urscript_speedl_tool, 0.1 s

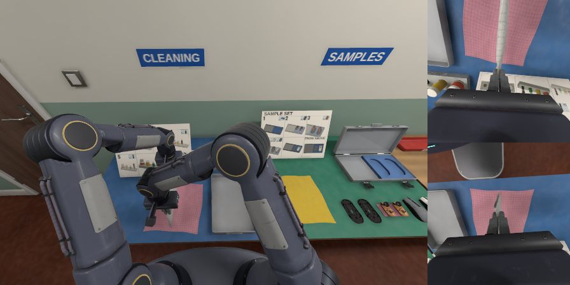R -183 646 251, 0 100 0, -100 0 -5, 3. L -195 646 443, 0 100 0, -100 0 -6, 2. Base. Camera 805, 0 71 70, 100 0 0

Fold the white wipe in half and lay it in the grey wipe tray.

speedl(in_tool([-0.009, -0.232, 0.000, 0.00, 0.00, 0.00]), a=5) # right
rq_move(242) # right
speedl(in_tool([-0.014, -0.233, 0.000, 0.00, 0.00, 0.00]), a=5) # left
rq_move(255) # left
set_base([0.000, 0.000, 0.00])
